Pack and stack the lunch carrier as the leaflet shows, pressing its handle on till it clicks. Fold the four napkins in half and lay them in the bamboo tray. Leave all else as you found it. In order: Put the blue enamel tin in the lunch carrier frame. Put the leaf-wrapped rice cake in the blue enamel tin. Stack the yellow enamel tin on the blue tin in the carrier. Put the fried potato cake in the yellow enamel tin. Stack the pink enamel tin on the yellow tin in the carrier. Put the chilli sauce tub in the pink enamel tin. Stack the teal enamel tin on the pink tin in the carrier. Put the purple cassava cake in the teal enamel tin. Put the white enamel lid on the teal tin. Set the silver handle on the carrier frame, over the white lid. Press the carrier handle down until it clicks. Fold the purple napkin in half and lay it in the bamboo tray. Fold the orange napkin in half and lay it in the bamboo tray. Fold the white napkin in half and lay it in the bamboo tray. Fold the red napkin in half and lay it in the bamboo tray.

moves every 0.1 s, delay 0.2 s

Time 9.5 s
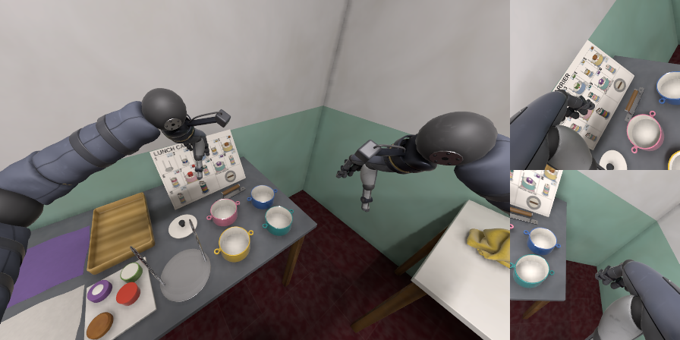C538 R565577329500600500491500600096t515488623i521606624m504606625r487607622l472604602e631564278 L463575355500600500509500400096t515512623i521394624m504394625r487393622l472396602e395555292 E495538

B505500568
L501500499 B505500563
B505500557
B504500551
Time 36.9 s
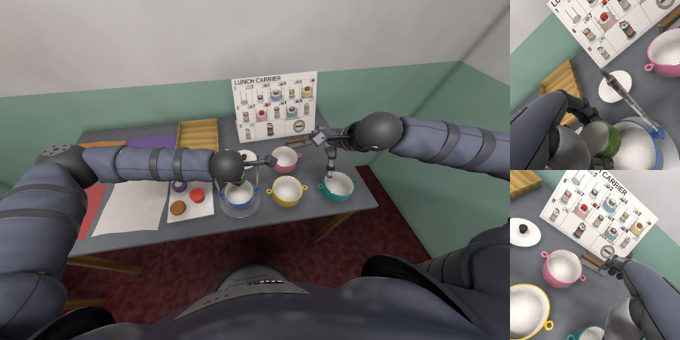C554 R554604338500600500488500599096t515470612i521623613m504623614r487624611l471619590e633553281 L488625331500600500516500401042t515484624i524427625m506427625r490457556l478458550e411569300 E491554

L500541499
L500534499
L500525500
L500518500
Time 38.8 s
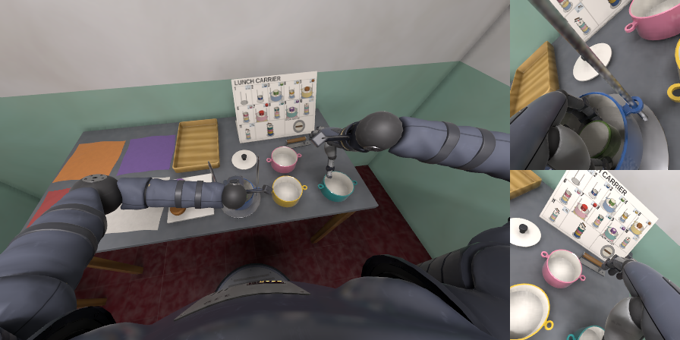C554 R554604338500600500488500599096t515470612i521623613m504624614r487624611l471619590e633553281 L488656331500600500516500401044t514485624i523426625m506426626r490457556l478458550e414588295 E491554

Lt500508500i500491500m500489500r500501502l500501501
Lt500508500i500491500m500487499r500503503l501502505
Lt501504500i500493500m500487499r500502506l500501504
Lt501502500m499487499r500501504l501502504
Lm499489499l501501504
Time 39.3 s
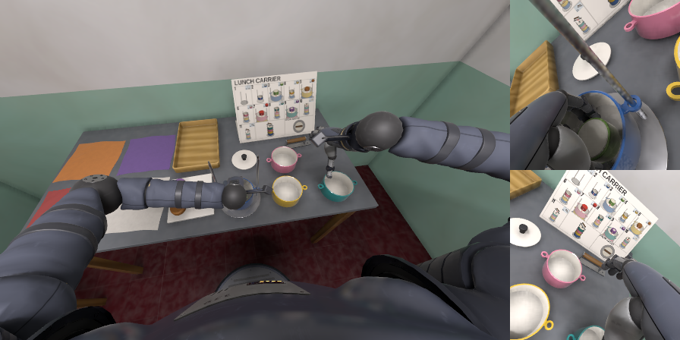C554 R554604338500600500488500599096t515470612i521623613m504623614r487624611l471619590e633553281 L488656331500600500516500401057t514491624i523417625m507420626r490459558l478459552e414588295 E491554

Lt501504500m499489499r500500502l501501504
Lm499489499r500500502
Lt502506500m499489499r500500502
Lt502507500m499488499r500500502l500500501
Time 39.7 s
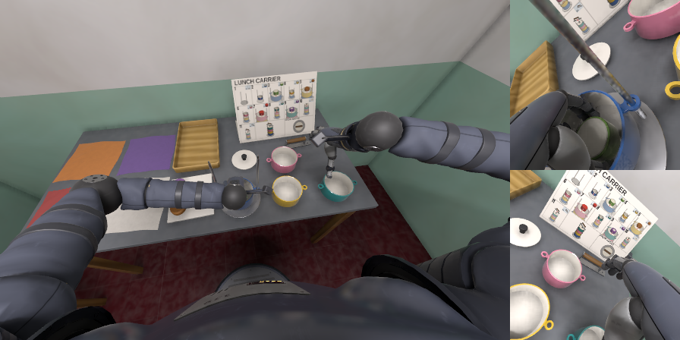C554 R554604338500600501488499599096t515470612i521623613m504623614r487624611l471619590e633553281 L488656331500600500516500401058t514489625i523415625m506417625r490460562l479461558e414588295 E491554

Lr500500502
Lt502508499r500500502
Lt503508499m499487499
Lt503509499
Lt503510499
Lt503511499m499486499
Lt503512499
L499498503t503513499
L499495503t503514499m499486498
L499487503t503515499m499486498
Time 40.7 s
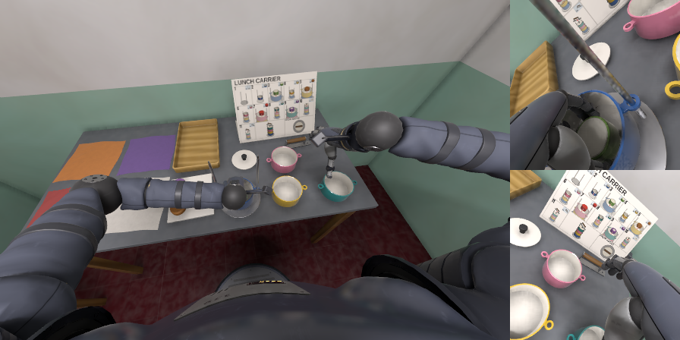C554 R554604338500600501488499599096t515470612i521623613m504623614r487624611l471619590e633553281 L488656331500600500515500401058t515488624i523415625m506415626r490460566l479461559e414588295 E491554

L499478503t503515498
L500469502t502514498m499486498e497483507
L500461501t500504500i500502500m500497500e497478509
L500454500t498495500i500504500m500502500r500500498l500500498e496477508
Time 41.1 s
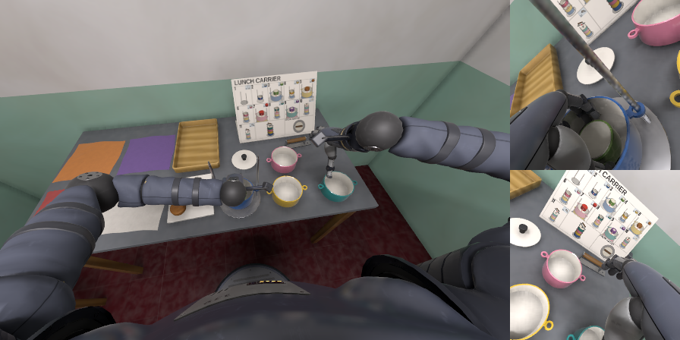C554 R554604338500600500488500599096t515470612i521623613m504623614r487624611l471619590e633553281 L488650331500600500516500401062t517492624i523414625m506415625r490460566l479461559e413586295 E491554

L500449499t499489500i500506500m500508500r500500497l501500497e496477507
L500450499t499489500i500504500m500508500r500500497e497476507
L500451499t499503500i500496500m500499501r500500502l500500502e499475507
L500450500m500496501r500500502l500500502e500473507
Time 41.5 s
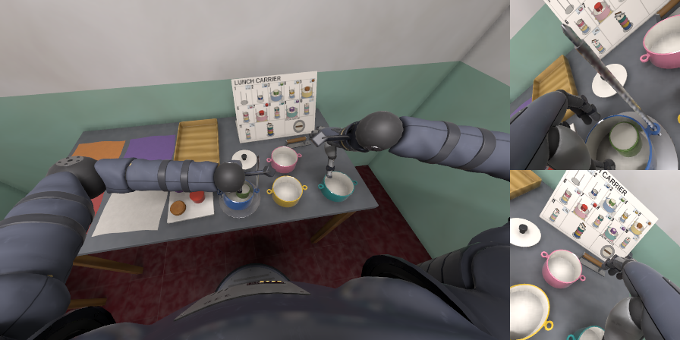C554 R554604338500600500488500599096t515470612i521623613m504623614r487624611l471619590e633553281 L488630331501600500516500401053t516487624i523419625m506417624r490460564l479461557e411576299 E491554

L500450500r500500502
L499450500r500500501l500500501
L497450499500501501500
R499501500 L487457497500502502500t500502500i500499500m500499500
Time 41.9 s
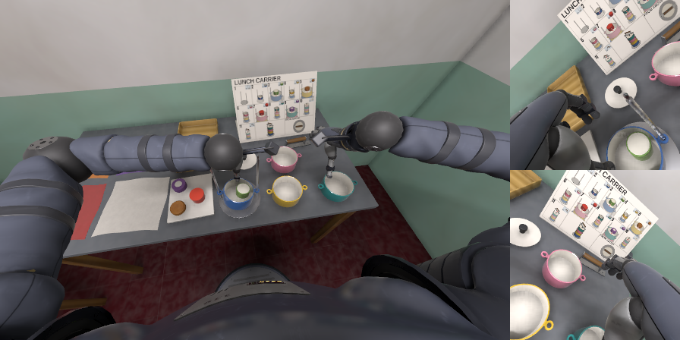C554 R554604338500600500488500599096t515470612i521623613m504624614r487624611l471619590e633553281 L488608331500600500516500401061t515491625i523415625m506415625r490460565l479461559e411565301 E491554

R497504499 L472470493499505504500e474479488
R493508499 L460484490499507505500t500502500i500498500m500498500e463485479
R488513498 L453494489500507505500e457494471
R485520498 L451500488500508505500t500502500i500498500m500498500e455498464
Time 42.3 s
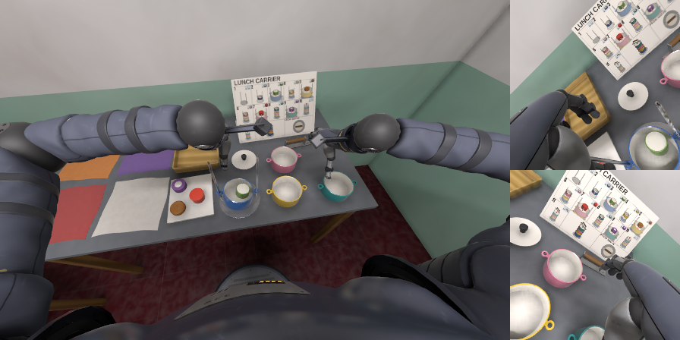C554 R553606338500600500488500599096t515470612i521623613m504623614r487624611l471619590e632554282 L479592329496600500511500401064t515493625i523414625m506414625r490460566l479461560e405555300 E491554

R482526498 L452501489499509505500m500498500e457496459
R479532497 L453505489499509505500t500502500i500498500m500498500
R476535496 L453509489500509504500
R476536496 L453515489500509502500
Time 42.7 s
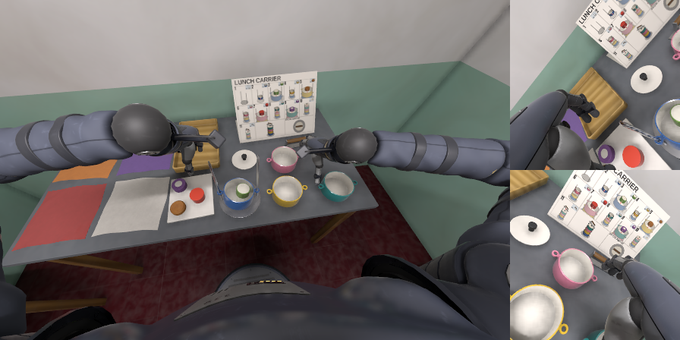C554 R546617337500600500488500599096t515470612i521623613m504623614r487624611l471619590e627559291 L456592324488599501496500400069t515495625i523411625m506411625r490460566l479461560e382553280 E491554

R479534497 L454519489500509500500t500501500
R484530498 L456520490500509500500
R490527498 L460518491500509500500
R495526499 L465516492500508500500i500499500m500499500
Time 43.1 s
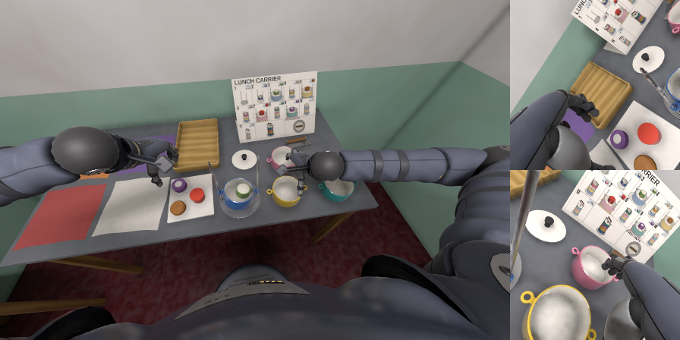C554 R537632335500600500488500599096t515470612i521623613m504623614r487624611l471619590e619568298 L436600319486599503483500402070t515496625i523411625m506411625r490460566l479461560e368556253 E491554

R498526499e493510503 L471513494500507500500
R498526500 L479510496500505500500
R499525500 L487507497500503500500
R500525500 L493504498
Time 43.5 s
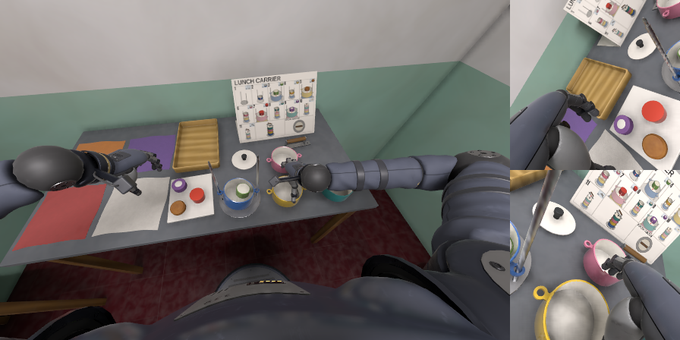C554 R535643335500600500488500599096t515470612i521623613m504623614r487624611l471619590e616574300 L423605316487599504472500404071t515496625i524410625m506410625r490460566l479461560e365554235 E491554

R501523500
R501519500
R500512500
R500507500
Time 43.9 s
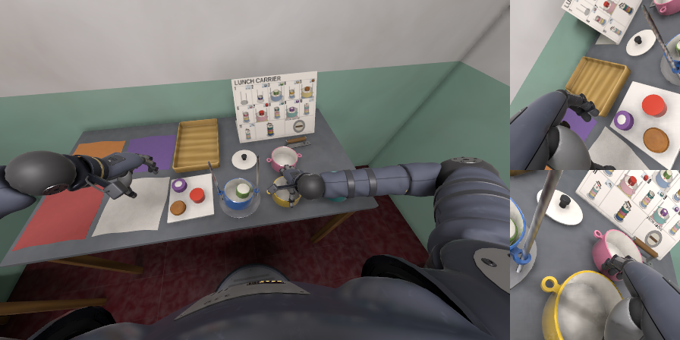C554 R535653335500600500488500599096t515470612i521623613m504623614r487624611l471619590e614578299 L421607316487599504471500404071t515496625i524410625m506410625r490460566l479461560e364554232 E491554

hold
Rt500501501
hold
R500500500500500500500
R500500500
Rt500501500
Rt500507504i500492506m500491506r500491506l501492507
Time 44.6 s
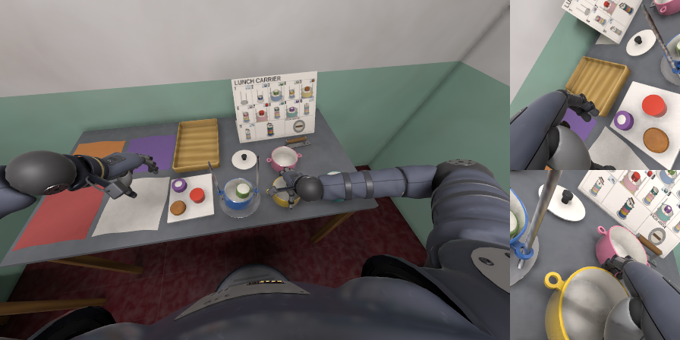C554 R535654335500600500488500599096t515470613i521623613m504623614r487624611l471619590e614579299 L421606316487599504471500404071t515496625i524410625m506410625r490460566l479461560e364554232 E491554

Rt500512507i500488508m500487508r500487509l501488510
Ri500487508m500487508r500487508l500488509
Rt501502502i500494504m500495503r500495503l500496503
Rt500503501i500497501m500502498l499503498
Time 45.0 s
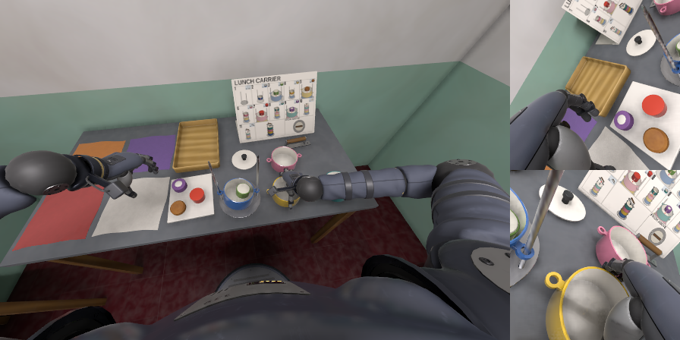C554 R535654335500600500487500599096t515473615i521617618m504614621r487614618l472608600e614579300 L421606316487599504471500404071t515496625i524410625m506410625r490460566l479461560e365554233 E491554

hold
Ri499496501
Rt500506503i499492504m500495503r500496502l500498502
hold
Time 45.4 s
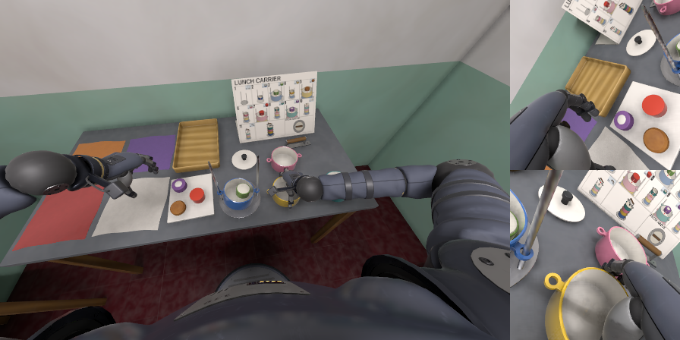C554 R535654335500600500488500599096t515476616i521616618m504615620r487611619l472607600e614579299 L421606316487599504471500404071t515496625i524410625m506410625r490460566l479461560e365554233 E491554

hold
Ri500491504m500497501
Rt498505501i500490504 L502500500500501500500
L504502498
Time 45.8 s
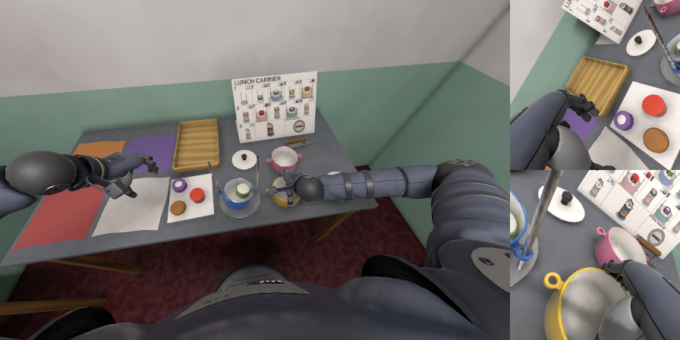C554 R535654335500600501487499599096t516478618i521616619m504612622r487609621l472605602e614579299 L421606316487599504471500404071t515496625i524410625m506410625r490460566l479461560e365554233 E491554

Rt497506502i499489504m501497500r501497501 L510504495499502499500
L516506491499504498500
Rt498507503i499488505m500495501r501496501 L524508487499505497500
L530511484498506497500
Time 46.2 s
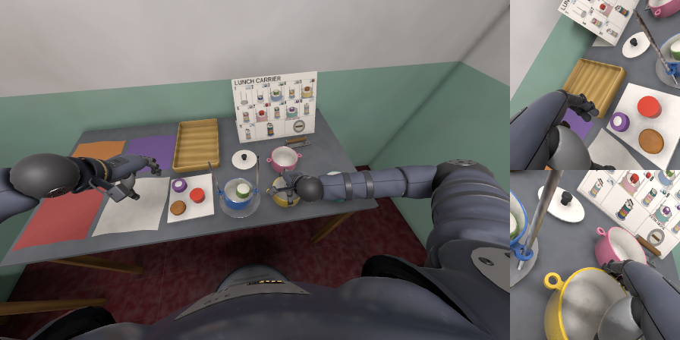C554 R535654335500600501488499599096t515479618i521615619m504612622r487609621l472605602e614579299 L424608314488599504469500405071t515496625i524410625m506410625r490460566l479461560e365554233 E491554

Rt499509503i499487505 L535514481498508496500
L529512486498507496500
Rt498511503i499484505m501494501 L514506493
L503501499
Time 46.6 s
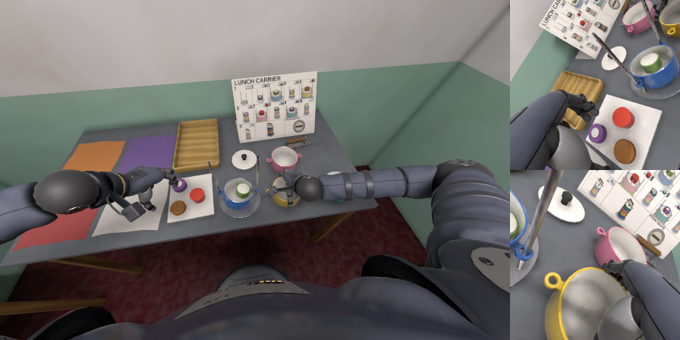C554 R535654335500600501488499599096t515479618i521616619m504612622r487609620l472605602e614579299 L438613307493600502459500409071t515496625i524410625m506410625r490460566l479461560e365557237 E491554

hold
Ri499487505m500492502r500495502 L500500501
hold
L501502500
Rt497509502i499485505r501493502 L502505500500501500500
L505510500500502499500
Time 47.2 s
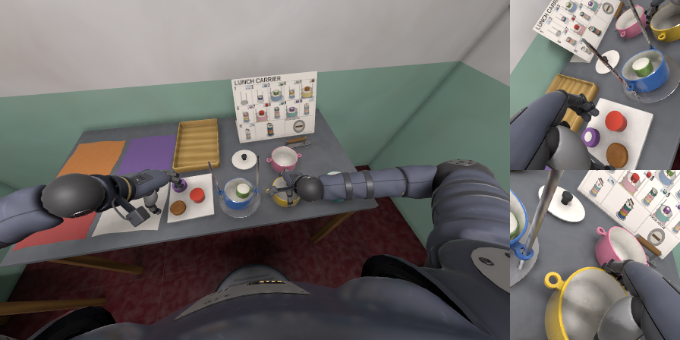C554 R535654335500600501487499599096t515481619i521615619m504613622r487610620l472605602e614579299 L440614306494600502458499409071t515496625i524410625m506410625r490460566l479461560e365558238 E491554

L509516499499503498500e501503507
L513524498499505498500
Rt496508502m501492501r501493502 L518530498499506497500
L526530499499505497500
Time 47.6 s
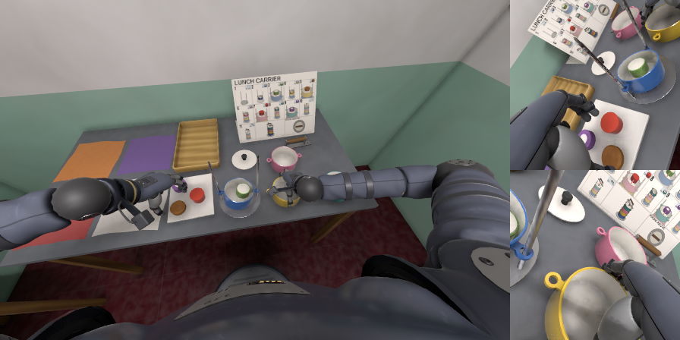C554 R535654335500600501487499599096t515481619i521614619m504612622r487609621l472605602e614579299 L442618306496600501456499410071t515496625i524410625m506410625r490460566l479461560e366559240 E491554

L536523502499504498500
L543515504
L545509506
L541505506e524523540
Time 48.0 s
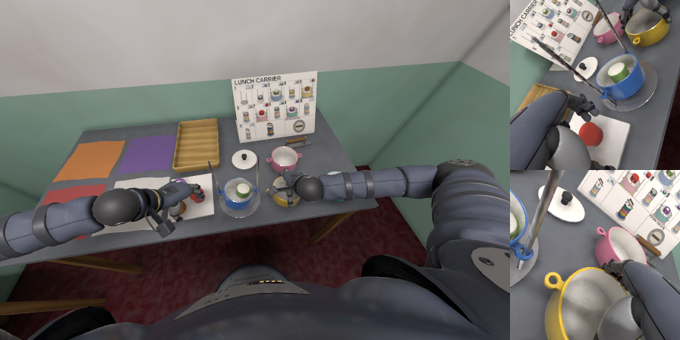C554 R535654335500600501488499599096t515480618i521614619m504612622r487609621l472605602e614579299 L454629305500600500449500414071t515496625i524410625m506410625r490460566l479461560e369567250 E491554

L533505505e522517532
L523509505e517514521
L513514505e511513510
R500502500 L505515504e504508503
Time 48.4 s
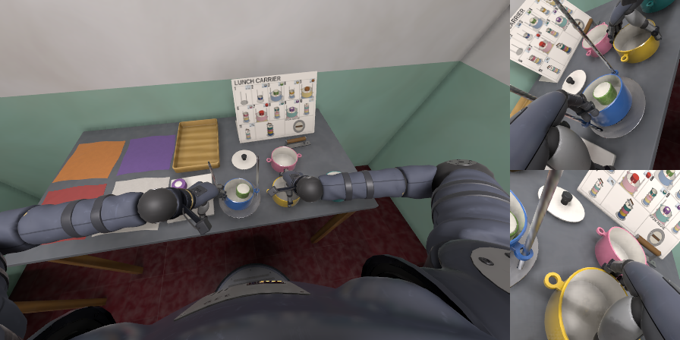C554 R535654335500600501487499599096t515480618i521614619m504612622r487609621l472605602e614579299 L470633308500600500449500414071t515496625i524410625m506410625r490460566l479461560e379578268 E491554

L501511502
L501508502
L501507501
L500506501
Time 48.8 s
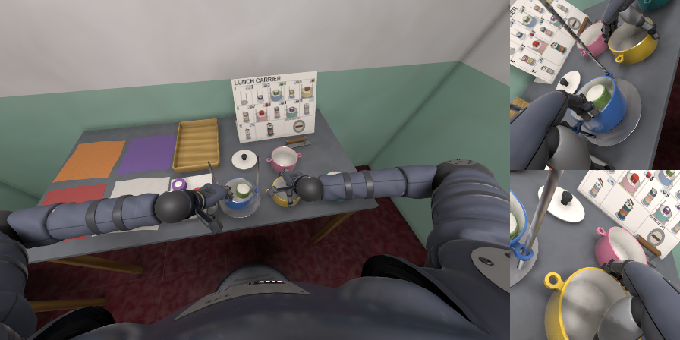C554 R535654335500600501488499599096t515480618i521614619m504612622r487609621l472605602e614579299 L474639310500600500449500414071t515496625i524410625m506410625r490460566l479461560e383582271 E491554

L500506500
L500507500
L500507500500500499500
L500506500
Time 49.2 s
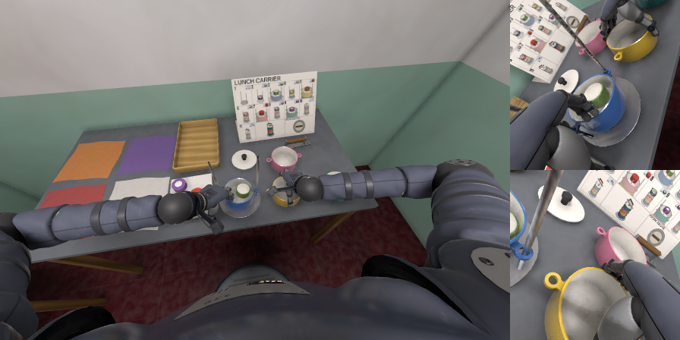C554 R535654335500600501488499599096t515480618i521614619m504612622r487609621l472605602e614579299 L474642310500600500448500414071t515496625i524410625m506410625r490460566l479461560e383583270 E491554

Rm501492502r501492502 L500506500
L500507501
L500506501
L500504500
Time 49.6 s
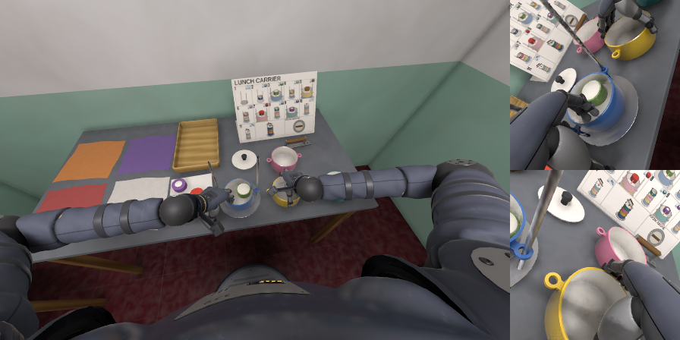C554 R535654335500600501488499599096t515480618i521614619m504612622r487609621l472605602e614579299 L474644310500600500448500414071t515496625i524410625m506410625r490460566l479461560e383584269 E491554

hold
hold
R500498500 L500497500
R500493500 L500492499
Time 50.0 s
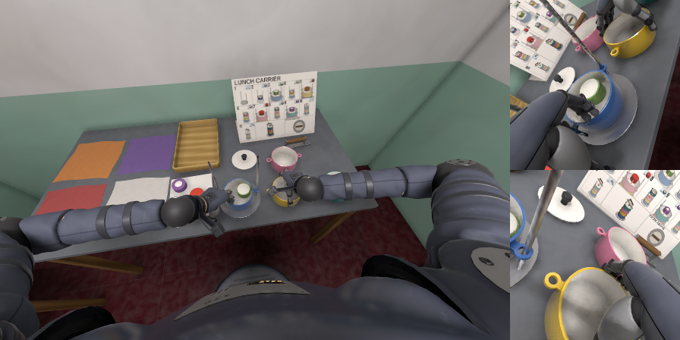C554 R535654335500600501488499599096t515480618i521614619m504612622r487609621l472605602e614579299 L474646310500600500448501414071t515496625i523410625m506410625r490460566l479461560e383585269 E491554

R500484500 L499485498
R500474500e504486502 L497479497
R500464499e505481503 L493476496
R500457500e506480502 L487476496
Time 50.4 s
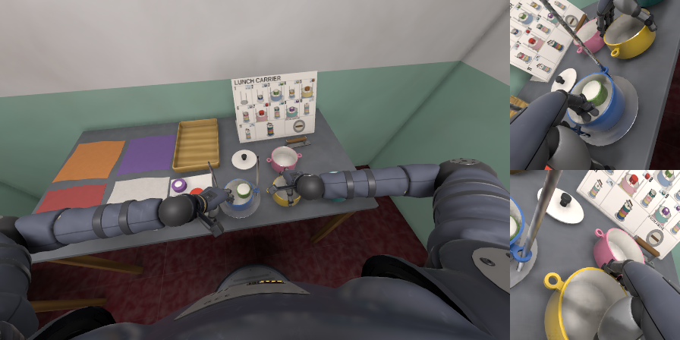C555 R535651335500600500488500599096t515480618i521614619m504612622r487609621l472605602e615578299 L474642309501600500449500414071t515496625i523410625m506409625r490460566l479461560e383584268 E491554

R500453500e507479501 L476482495
R500450500e505479501 L465489494
R499449500e505477502 L456493494
R499449499 L452495495500499500500
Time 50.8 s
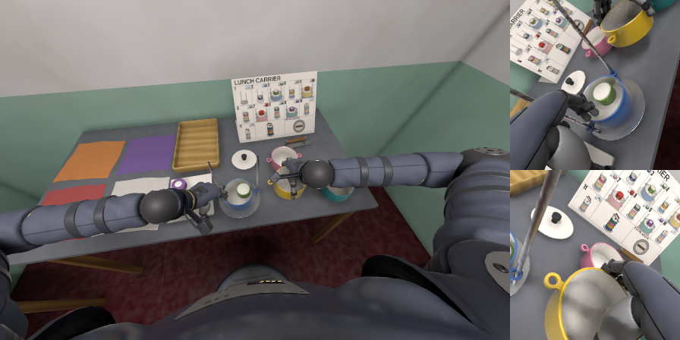C555 R535631335500600500488500599096t515480618i521613619m504612622r487609621l472605602e618567300 L466632307500600500448500414071t515496625i523410625m506409625r490460566l479461560e374574260 E491554

R500448500 L451497503500496500500
R500449500 L453499512500494500500
R500449501 L457501518500492500500
R499450501e497475505 L462502520500491500500
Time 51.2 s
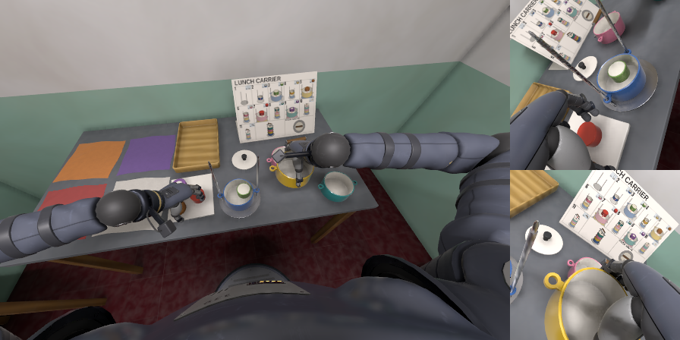C554 R535611335500600500488500599096t515480618i521613619m504612622r487609621l472605602e619560301 L448631306500600500451501413071t515496625i523410625m506409625r490460566l479461560e368565246 E491554

R492452499e491475509 L468502518500491500500
R483457498e484478517 L475502514500493500500
R469473498500499500500 L483501509500496501500
R456489497 L490501506500498501500
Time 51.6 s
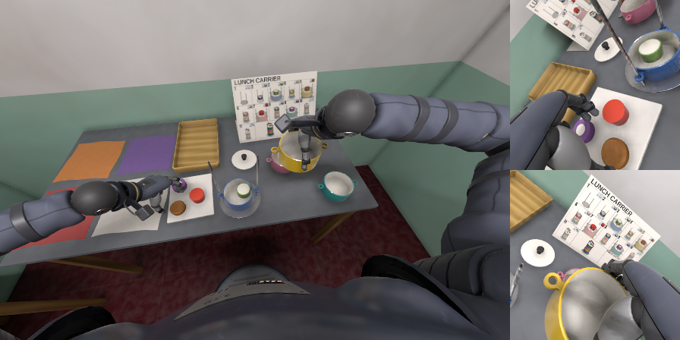C554 R533589335500600500487500599096t515480618i521613619m504612622r487609621l472605602e617550303 L431631314501600500462500408071t515496625i523410625m506409625r490460566l479461560e365561238 E491554

R450498496t497509502i500486505m501491502 L495501503
R448500496500499500500 L498500501500499500500
R449500496
R451500495501499500500e448494520
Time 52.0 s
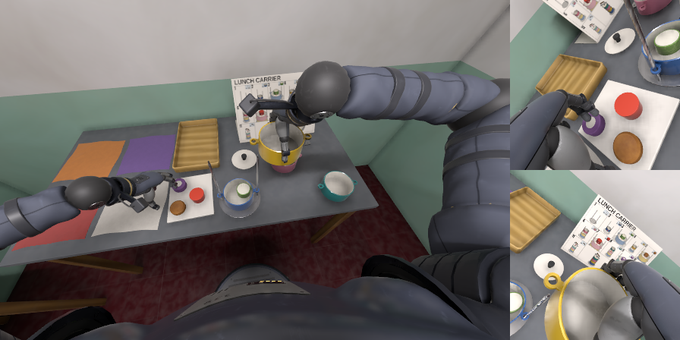C554 R517582333500600500487500599096t515480618i522613619m504612622r487609621l472605602e600545316 L426631317500600500466500406071t515496625i523410625m506409625r490460566l479461560e365560237 E491554

R454501495e452494515
R459503496e456496510
R470511497
R482519498500499501500
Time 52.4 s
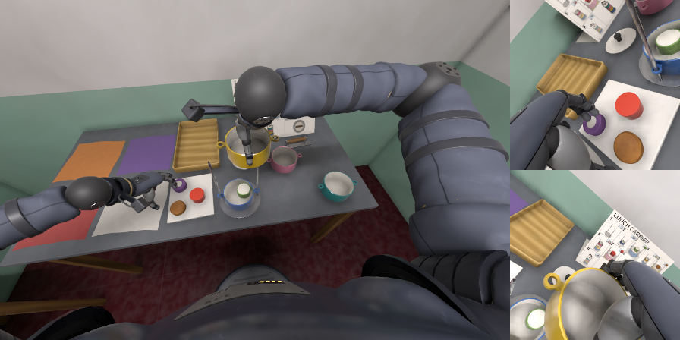C554 R493583331500600501485499599096t515480618i522613620m504612623r488608621l472605602e573543326 L426632317500600500466500406071t515496625i523410625m506409625r490460566l479461560e365560237 E491554

R493524499
R499523500
R501517500
R500511500
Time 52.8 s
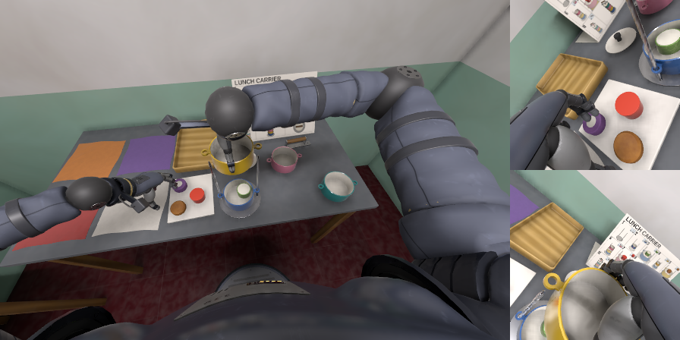C554 R486590331500600501484499599096t515480618i522613620m504612623r488608621l472605602e568547327 L426632317500600500466500406071t515496625i523410625m506409625r490460566l479461560e366560237 E491554

hold
hold
Rt498509503i498487505
hold
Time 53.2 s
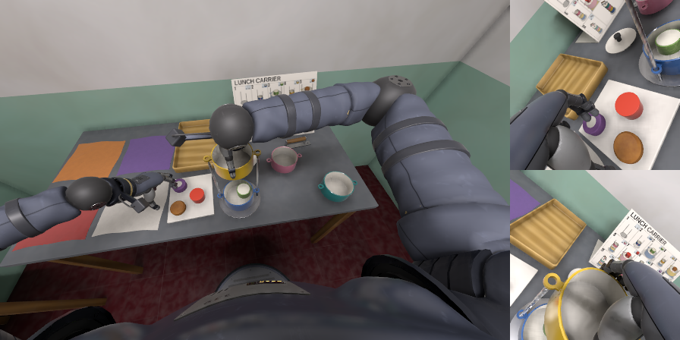C554 R486596331500600501484499599096t515480618i522613620m504612623r488608621l472605602e568550327 L426632317500600500466500406071t515496625i523410625m506409625r490460566l479461560e365560237 E491554

R501500500
R501503500
R501507499
R501510499
R501512500501500501500
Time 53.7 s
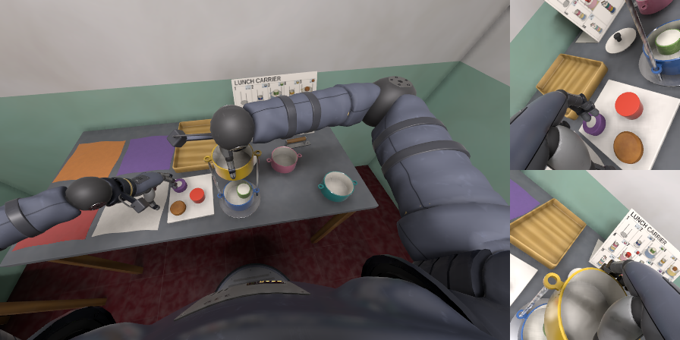C554 R486597331500600501484499599096t516480618i522614620m504612623r488608621l472605602e568550327 L426632317500600500466500406071t515496625i523410625m506409625r490460566l479461560e365560237 E491554

R501513500
R500514500
R500514500
R500515500e501505500
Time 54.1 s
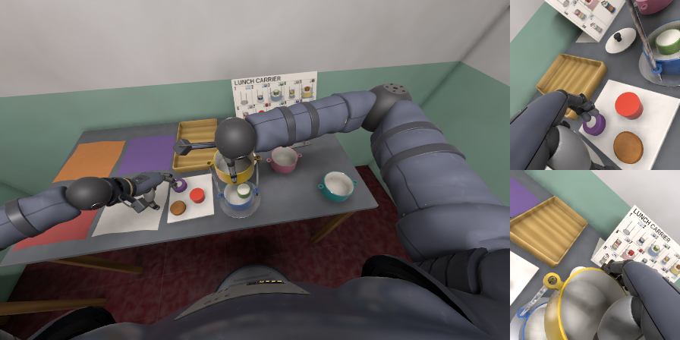C554 R486602331499600501484498599096t516480618i522614620m504612623r488608621l472605602e569554327 L426631317500600500466500406071t515496625i523410625m506409625r490460566l479461560e365560237 E491554

R500519499t496509503e501506500
R500523499
R500527499
R500529500
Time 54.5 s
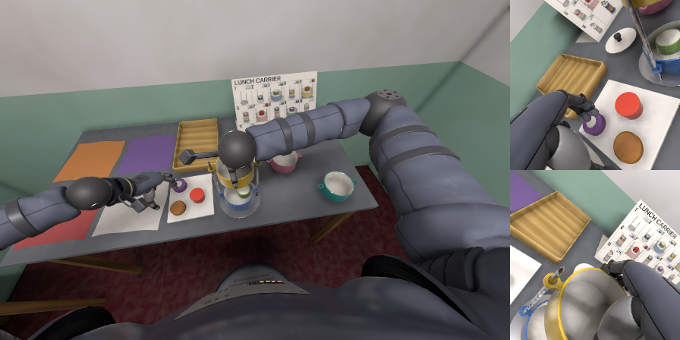C554 R486610331499600501484498599096t516479618i522614620m504612623r488608621l472605602e569557327 L426631317500600500466500406071t515496625i523410625m506409625r490460566l479461560e365560237 E491554

R500529500
R500529500
R500529499e498512498
R500527499e498512498
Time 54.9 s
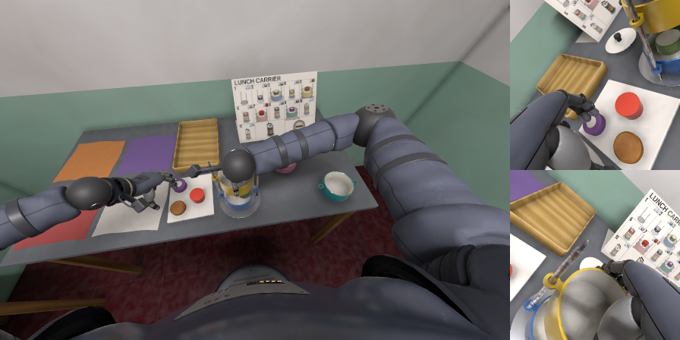C554 R486624331499600501484498599096t516479618i522614620m504612623r488608621l472605602e569566326 L426631317500600500466500406071t515496625i523410625m506409625r490460566l479461560e365560237 E491554

R500522500e498513497
R500517500e500509498
R500512499
R500508499
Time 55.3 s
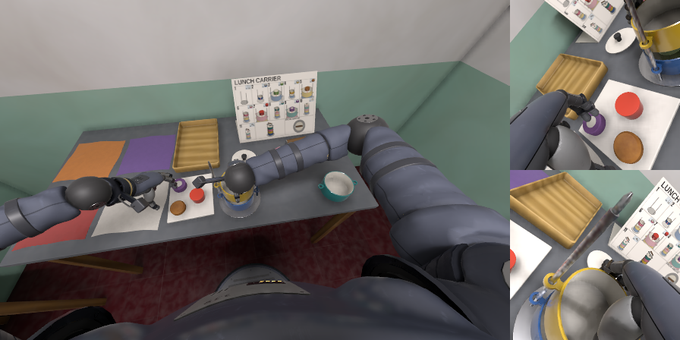C554 R486635331499600501484498599096t516479618i522614620m504612623r488608621l472605602e568571325 L426631317500600500466500406071t515496625i523410625m506409625r490460566l479461560e365560237 E491554

R500506500
R500506500
R500505500
R500504500
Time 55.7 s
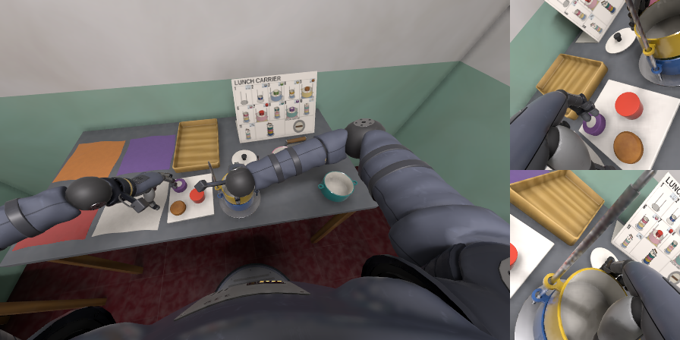C554 R486638331499600501484498599096t516479618i522614620m504612623r487608621l472605602e568573325 L426631317500600500466500406071t515496625i523410625m506409625r490460566l479461560e365560237 E491554

hold
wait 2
R500500499t498505502i499493503m501496501r500497501
Rt499500500i500500501m500500501r500500501
Rt500499499i500501499m500501499r500501499l500502499
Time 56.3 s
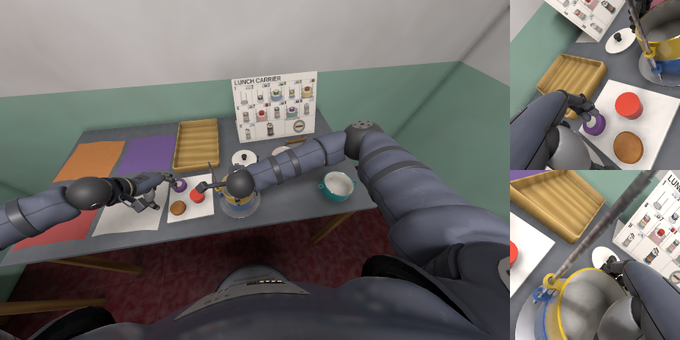C554 R486639331499600501484498599096t516479618i522614620m504612623r487608621l472605602e567574324 L426631317500600500466500406071t515496625i523410625m506409625r490460566l479461560e365560237 E491554

Rt500498498i500501499m500502498r500502498l500503498
Rt500497498i500501498m500504497r500503497l500504497
Rt499494496i500507494m500509493r500510494l500508494
Rt500492494i499507494m500509493r501509494l499513489
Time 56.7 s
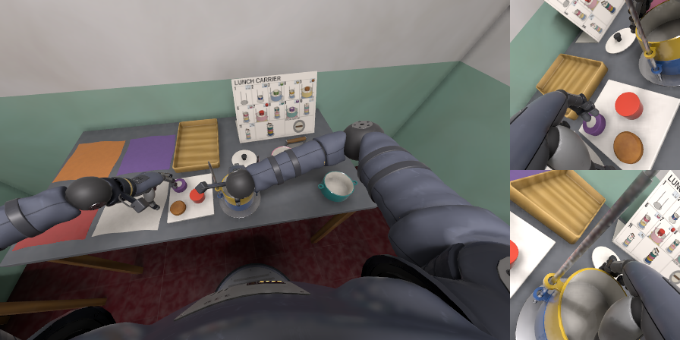C554 R486639331499600501484498599096t516476617i522617618m504614622r487610620l472607601e567574324 L426631317500600500466500406071t515496625i523410625m506409625r490460566l479461560e365560237 E491554

Rt499496496i499504496r500509494
Rt500500499i499501499r500506496
Rl499504496
hold
